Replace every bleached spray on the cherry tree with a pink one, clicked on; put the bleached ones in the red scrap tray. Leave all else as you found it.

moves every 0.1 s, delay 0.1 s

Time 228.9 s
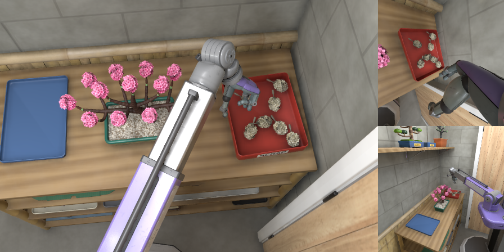C567 R534755373492584447582536545070t515505622i524590623m506590622r491531578l482532570e506707363

hold
hold
hold
hold
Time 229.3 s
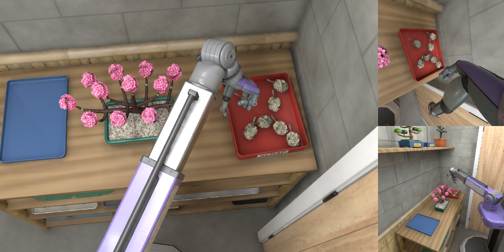C567 R534755373492584447582536545070t515505622i524590623m506590622r491531578l482532570e506707363

done
